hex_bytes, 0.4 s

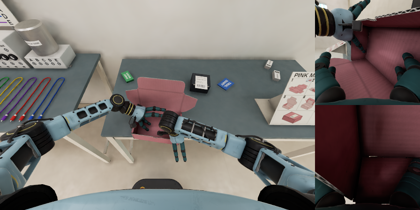R 125 645 220, 37 93 -4, 11 0 99, 112, tips 19 -95 112, 19 94 114, -19 94 113, -19 -92 115. L -8 586 308, 85 51 -16, -52 85 -4, 112, tips 18 81 121, 19 -83 120, -19 -82 121, -19 74 124. Base. Head 0 55. Camera 1463, 0 82 57, 100 0 0

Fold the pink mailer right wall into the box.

82C7EE83F80595C8240008008008008008027F08008008008008008008008008008008008000008018177EF80080080080080080080082B7E7800800800800800
